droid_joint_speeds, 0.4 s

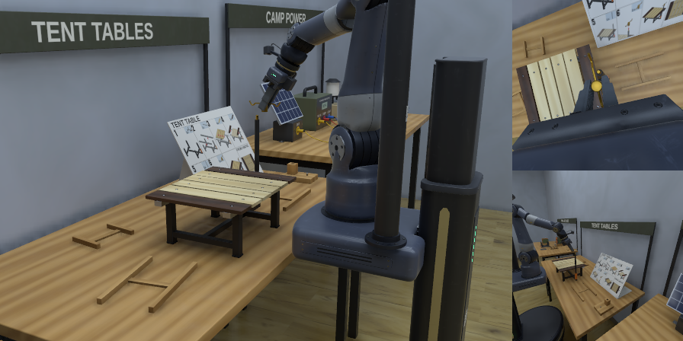R joints 37 -2 106 24 54 -49, 393 -162 341, 50 3 -87, 3 -100 -2, 17. Torso joints 469. Base. Camera -316 1261 563, 44 -86 -26, -89 -46 0

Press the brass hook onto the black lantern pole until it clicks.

[-0.03, 0.04, -0.02, -0.01, -0.04, 0.02, 0.94, 0.000, 0.000, 0.000, 0.000]
